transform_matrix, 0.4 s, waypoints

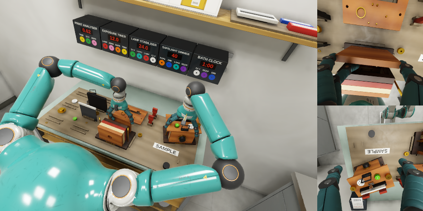R 427 -346 226, 0 0 -100, 0 100 0, 126, tips 0 -75 146, 12 74 147, -12 74 147. L 442 -7 120, 0 0 -100, 7 -100 0, 114, tips 0 75 144, 12 -81 143, -12 -33 146. Base. Camera -101 -327 823, 72 15 -68, 32 -94 13
right matrix: -1.000 0.001 -0.005 0.427 0.001 1.000 -0.002 -0.346 0.005 -0.002 -1.000 0.226; gripper: 0.126; thumb: 0.000 -0.075 0.146; index: 0.012 0.074 0.147; middle: -0.012 0.074 0.147
left matrix: 0.997 0.072 0.003 0.442 0.072 -0.997 0.003 -0.007 0.004 -0.003 -1.000 0.120; gripper: 0.114; thumb: 0.000 0.075 0.144; index: 0.012 -0.081 0.143; middle: -0.012 -0.033 0.146
base: 0.000 0.000 0.000

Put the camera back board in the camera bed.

right matrix: -1.000 0.001 -0.004 0.427 0.001 1.000 -0.002 -0.346 0.004 -0.002 -1.000 0.226
left matrix: 0.997 0.072 0.004 0.442 0.072 -0.997 0.001 -0.008 0.004 0.000 -1.000 0.120; gripper: 0.124; thumb: 0.000 0.080 0.144; index: 0.012 -0.086 0.140; middle: -0.012 -0.038 0.146
